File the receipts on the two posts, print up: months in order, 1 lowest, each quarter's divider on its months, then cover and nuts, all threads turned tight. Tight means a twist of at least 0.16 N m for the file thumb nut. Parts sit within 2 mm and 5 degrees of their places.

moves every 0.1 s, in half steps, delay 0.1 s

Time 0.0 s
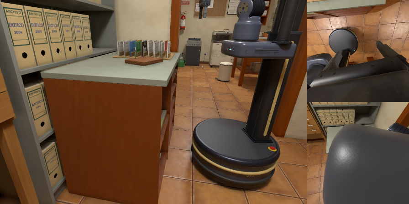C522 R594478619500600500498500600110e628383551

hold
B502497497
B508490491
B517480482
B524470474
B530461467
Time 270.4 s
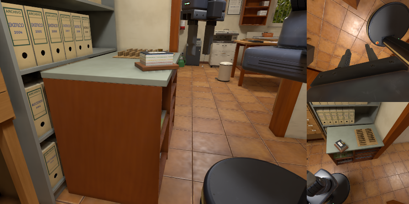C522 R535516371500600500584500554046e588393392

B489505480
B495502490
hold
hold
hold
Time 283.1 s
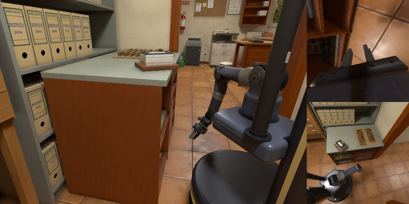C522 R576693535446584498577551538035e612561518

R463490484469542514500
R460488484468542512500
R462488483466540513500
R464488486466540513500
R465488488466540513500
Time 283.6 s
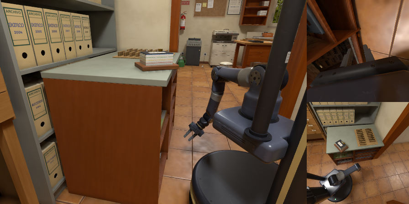C522 R566690530435576496576564487035e608562517

R465486488466540513500
R465486488463538512500
R465486488463538512500
R466486490463538512500
R469484490463536512500
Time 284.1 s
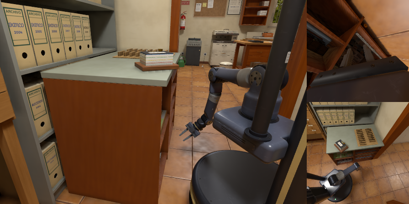C522 R556687527427568497555557440035e603563516

R469484490461536513500
R470484492461536513500
R471484494461536513500
R471484494461534513500
R473484493461534513500
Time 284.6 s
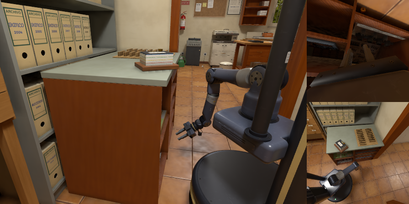C522 R547682524418558501520529406035e598564515

R475484493462532515500
R479486496464528514500
R483488498472522512500
R488492500482514506500
R495496499492506502500
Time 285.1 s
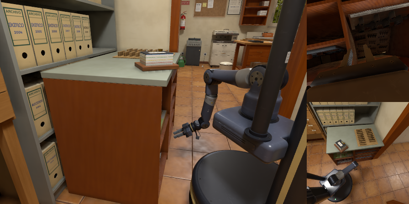C522 R542679523414551505496502400035e596565513

hold
hold
hold
R502502499
R500508500e500510500
R500518500e500520500
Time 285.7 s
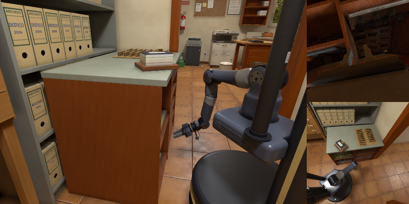C522 R541680523414550505494500400035e595566513

R500528500e500530500
R502536499e500538500
R502546499e502548499
R500544500e502546499
R500538500e500540500
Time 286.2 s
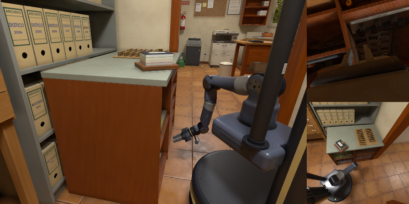C522 R541690523414550505494500400035e595574513

R500536500e500538500
R500534500e500536500
R500534500e500536500
R500532500e500534500
R500534500e500536500
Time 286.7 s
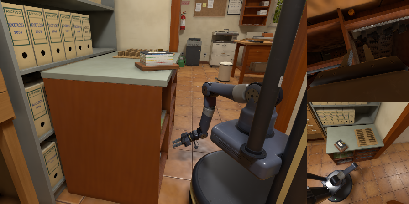C522 R541700523414550505494500400035e595585513

R500534500e500536500
R502536499e500536500
R500534500e500536500
R500534500e500536500
R500534500e500536500
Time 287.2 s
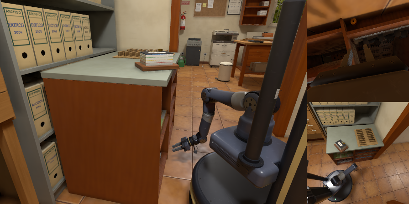C522 R541711523414550505494500400035e595597513

R500534500e500536500
R500532500e500534500
R500530500e500532500
R502530499e501532502
R500534500e501536502
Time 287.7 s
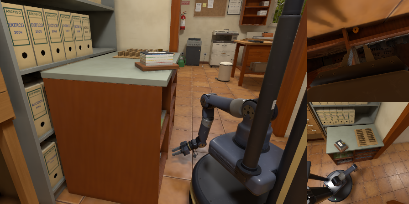C522 R541720523414550505494500400035e595605513

R500538500e500540500
R500536500e500538500
R500536500e500538500
R500534500e500536500
R500526500e499528503
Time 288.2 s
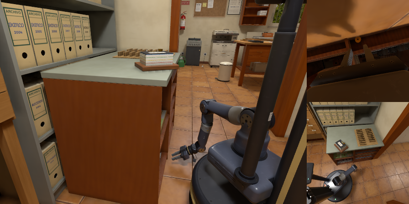C522 R541730523414550505494500400035e595615513

R500516500e499518503
hold
R500500500
hold
hold
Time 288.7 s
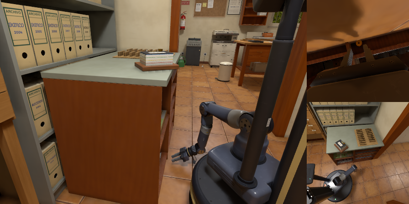C522 R541733523414550505494500400035e595619513

hold
R487506501
R473516502498498501500
R465522500498496501500
R462522499500494500500
R463516501
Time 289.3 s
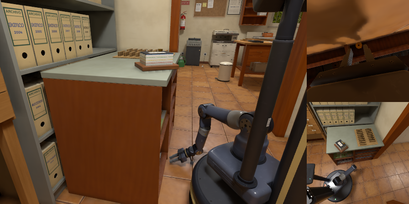C522 R536736523413550503496500400035e592623511

R470510501501496502500
R482504501
hold
R500500500
hold
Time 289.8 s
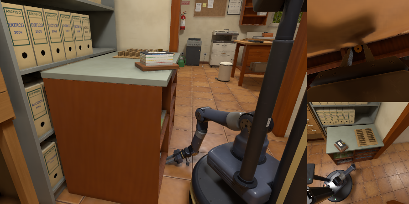C522 R530739523413549501499500400035e588627508

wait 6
R496498500
R491498501
R490500499
R490500499
R488500500
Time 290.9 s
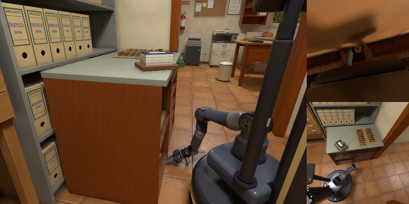C522 R528739523413550501499500400035e587627508

R487500501
R489500502
R489498502
R491498501
hold
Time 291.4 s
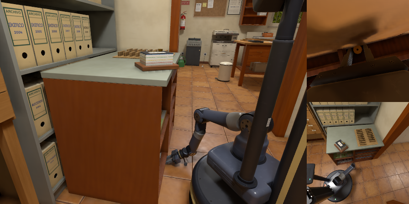C522 R525740523413550501499500400035e585628507

hold
hold
R500498500500500500465
hold
hold
hold
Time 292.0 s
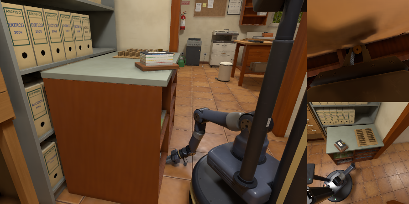C522 R525740523413550501499500400024e585628506

R503496501
R507494500
R516492500
R527492498
R538488498
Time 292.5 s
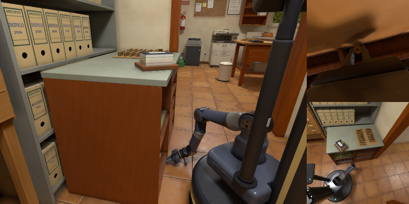C522 R527739523413550501499500400023e587626508

R547484498
R556478500
R559470498
R555462498
R545460497
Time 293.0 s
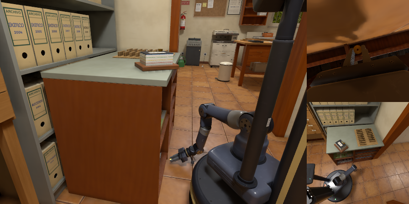C522 R541733523413550501499500400023e597618514

R531464498
R518476499
R509486499
R503494501
hold
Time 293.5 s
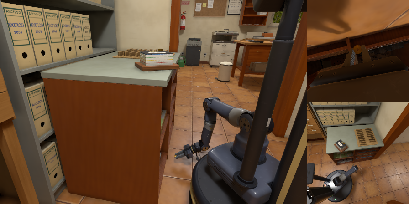C522 R548726523413550501499500400023e601612516

hold
hold
R500496500
R500492500
R500486500e500486500
R500480500e500480500
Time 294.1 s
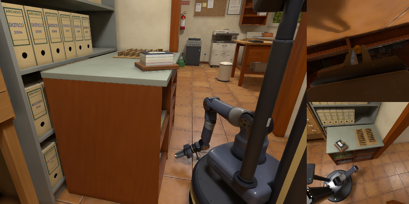C522 R548725523413550501499500400023e601611516

R500474500e500474500
R500468500e500468500
R500460500e500460500
R500456500e500456500
R500450500e500450500
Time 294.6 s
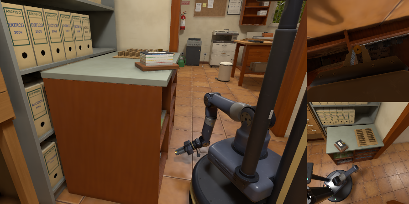C522 R548715523413550501499500400023e601601517

R500448500e500450500
R500450500e500452500
R500452500e500454500
R502454499e500454500
R502458499e500458500
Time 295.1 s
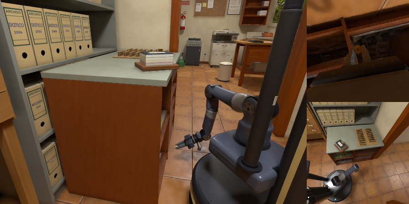C522 R548703523413550501499500400023e601590517

R500460500e500462500
R500460500e500460500
R500460500e500460500
R500462500e500462500
R500466500e500466500
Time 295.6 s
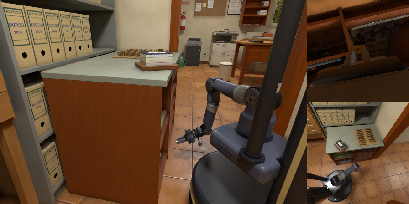C522 R548692523413550501499500400023e601579517

R499468498e500468500
R501468497e500468500
R502468499e500468500
R501468502e500468500
R500468500e500468500
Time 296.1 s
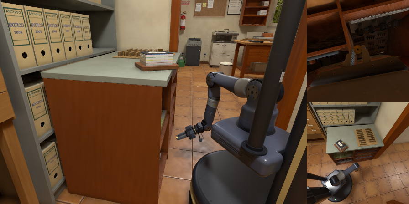C522 R548683523413550501499500400023e601570517

R500468500e500468500
R500470500e499470498
R500464500e499464498
R502456499e500456500
R502460499e500460500
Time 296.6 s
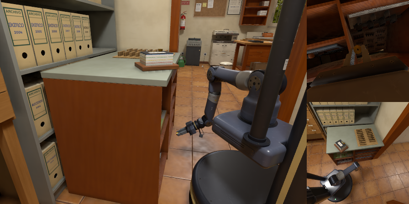C522 R548674523413550501499500400023e601562517

R500462500e500462500
R499462498e497464499
R499460498e500460500
R500460500e500460500
R500460500e500462500
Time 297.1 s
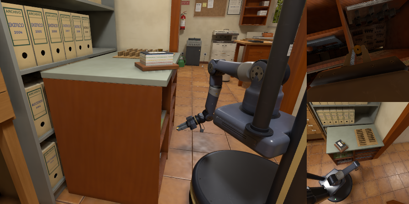C522 R548664523413550501499500400023e601551517

R502462499e500462500
R502466499e500466500
R500466500e500468500
R500464500e500464500
R500468500e499466498
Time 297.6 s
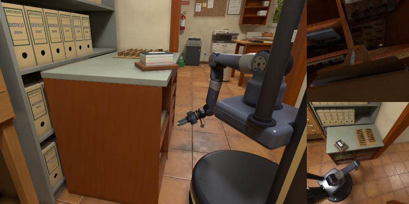C522 R548654523413550501499500400023e601541517

R502462499e500462500
R502462499e500462500
R500462500e500462500
R500464500e500464500
R502466499e500468500
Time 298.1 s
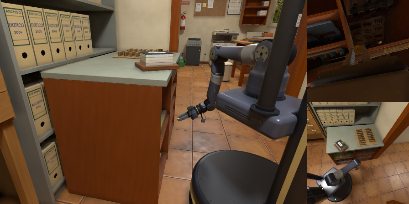C522 R548644523413550501499500400023e601531517

R502464499e500464500
R499466498e499466498
R499462498e499462498
R502456499e500458500
R503460501e500460500
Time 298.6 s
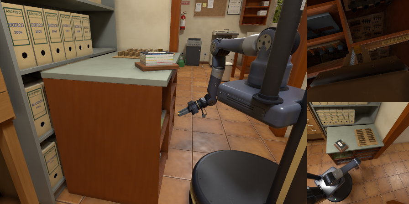C522 R548634523413550501499500400023e601522517

R500466500e499466498
R499472498e499474498
R500478500e499480498
R500486500
R502492499
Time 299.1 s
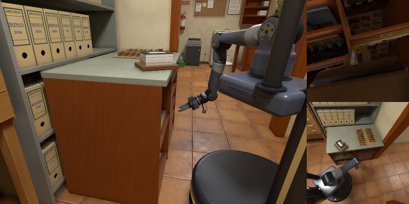C522 R548627523413550501499500400023e601513516

hold
hold
hold
R508482493499500498500
R517462485496498498500
R524442470500490496500
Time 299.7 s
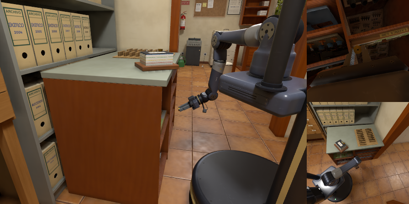C522 R548625523413550501499499400023e602511517

R528426453504482495500
R529416442510472494500
R526410434513464495500
R522408434516462495500
R520406435519462496500
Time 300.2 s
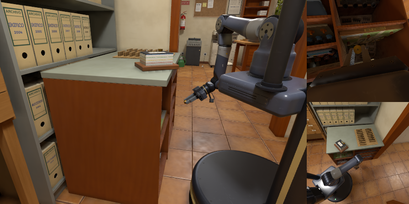C522 R556605510417555488518505402023e605488518

R516408440521460500500
R513406444522458501500
R511408447524458502500
R508416454526460501500
R507422461527462503500
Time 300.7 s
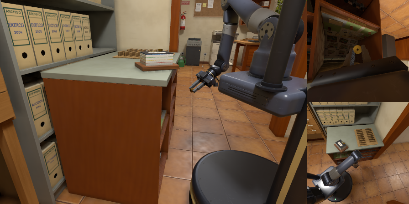C522 R560580495426560470552524418023e605460509

R506428466528462505500
R502430471528462505500
R500438477528464505500
R499442482530464504500
R498444485530464504500
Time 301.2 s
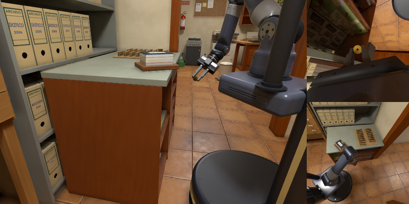C522 R561561486436567463575544451023e604438493

R496448489531466505500
R493450492531466505500
R491452496531466505500
R488454500531466505500
R487456501531466505500
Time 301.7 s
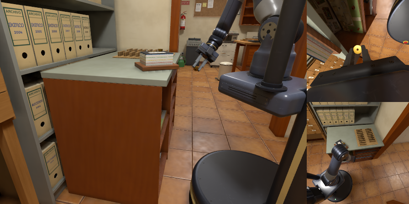C522 R559545483446576465582557498023e605421472

R486458504531468505500
R483458507533468504500
R479458508533466504500
R476458510531466505500
R474460511531466505500
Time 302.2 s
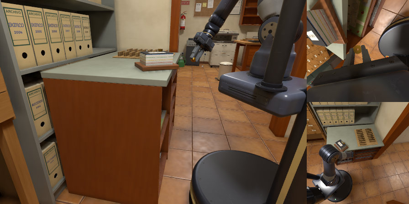C522 R555535485452583472575556536023e607416460

R472462512531466505500
R470462513530466504500
R466462513530464504500
R463464512530464504500
R460466514530466504500
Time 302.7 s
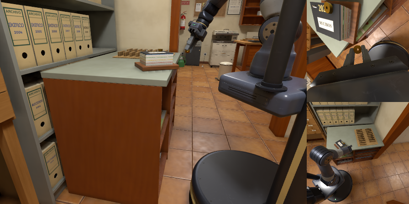C522 R546524488456588482554542573023e608412451

R456466516530466504500
R453468515530464504500
R448470514529464502500
R436472514529464502500
R424472512527466503500
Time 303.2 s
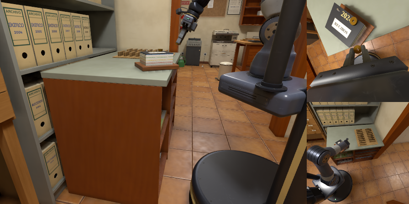C522 R533516492458590492523519595023e606412448

R409474507520470507500
R398480499514476508500
R396488496509482508500
R402496495505486509500
R428502496502490508500
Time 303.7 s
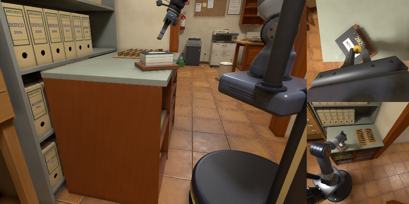C522 R507510493455589497497502600023e594416451

R454504497503494505500
R477502497
hold
R503498501498500501500
hold
